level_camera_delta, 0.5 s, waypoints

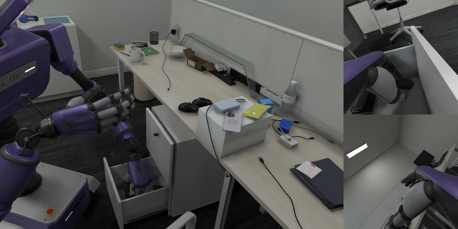R -223 525 962, 56 -16 81, 78 -23 -58, 168, tips 26 -18 216, 37 182 218, 7 183 219, -22 184 213, -49 181 180. L -208 1396 1163, -23 94 -24, -62 4 78, 27, tips 27 -47 218, 26 -121 220, 11 -79 110, -18 -75 98, -39 -73 89. Camera 1565, 2 54 84, 100 -4 0

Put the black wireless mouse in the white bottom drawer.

R500500500500500500500t500500500 L511561505501498498484t501478495i503522495m500500500r500500500l501500500
